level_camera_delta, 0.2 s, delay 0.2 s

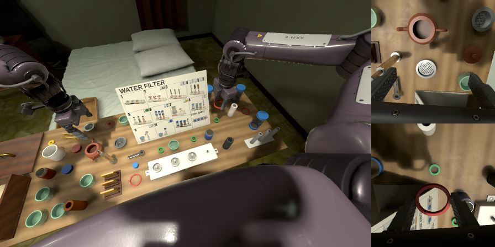R 169 487 433, 0 100 1, 40 1 -92, 53. L -415 462 288, 0 100 0, -28 0 96, 110. Base. Camera 1428, 0 84 54, 100 0 0

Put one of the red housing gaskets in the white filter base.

R446513418499503501495 L500500500 B500500500
